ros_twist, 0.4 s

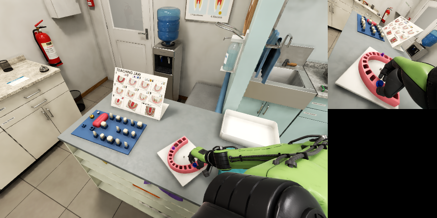R 289 -431 59, 1 0 -100, 98 -18 1, 24, tips 15 28 124, 24 66 125, 7 66 125, -10 40 66. Base. Head -42 42. Camera 112 -56 781, 55 -50 -67, -67 -74 0

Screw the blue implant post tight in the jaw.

twist: {linear: {x: -0.002, y: -0.003, z: -0.006}, angular: {x: 0.00, y: 0.00, z: -0.02}}
gripper: {position: 0.013}
thumb: {thumb_x: 0.000, thumb_y: 0.015, thumb_z: 0.000}
index: {index_x: 0.001, index_y: -0.015, index_z: 0.000}
middle: {middle_x: -0.003, middle_y: -0.015, middle_z: 0.000}
ring: {ring_x: 0.000, ring_y: 0.000, ring_z: 0.000}
cmd_vel: {linear: {x: 0.000, y: 0.000}, angular: {z: 0.000}}
head: {pan: 0.00, tilt: 0.00}
